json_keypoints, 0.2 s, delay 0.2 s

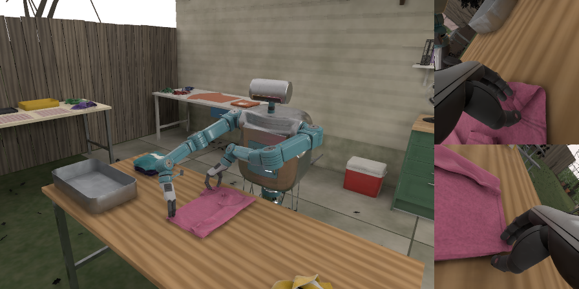R 692 -146 826, 0 0 -100, 56 83 0, 33, tips 15 23 124, 21 71 126, 4 71 126. L 386 -148 840, 0 0 -100, -87 48 0, 30, tips 15 -25 124, 21 -69 125, 4 -70 125. Base. Camera 1425 732 1576, -72 -60 -34, -65 76 2
{"right": {"points": [692.4, -146.3, 946.1, 677.2, -167.8, 826.1, 707.3, -123.9, 826.2], "thumb": [15.4, 22.8, 124.5], "index": [20.8, 70.8, 125.7], "middle": [4.0, 71.2, 125.5]}, "left": {"points": [386.1, -147.8, 959.9, 364.4, -135.9, 839.9, 408.0, -160.0, 839.9], "thumb": [14.6, -24.6, 123.9], "index": [21.0, -69.4, 125.0], "middle": [3.8, -69.5, 124.9]}, "base": [0.0, 0.0, 0.000]}

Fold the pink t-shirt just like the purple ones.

{"right": {"points": [694.2, -144.8, 936.1, 679.1, -166.3, 816.1, 709.0, -122.6, 816.2], "thumb": [15.6, 22.7, 124.4], "index": [20.8, 70.9, 125.7], "middle": [4.0, 71.3, 125.5]}, "left": {"points": [384.1, -156.1, 942.3, 361.4, -145.3, 822.3, 406.4, -167.3, 822.3], "thumb": [14.7, -24.4, 123.9], "index": [20.9, -68.7, 124.9], "middle": [3.8, -69.2, 124.8]}, "base": [-0.1, 0.0, 0.000]}
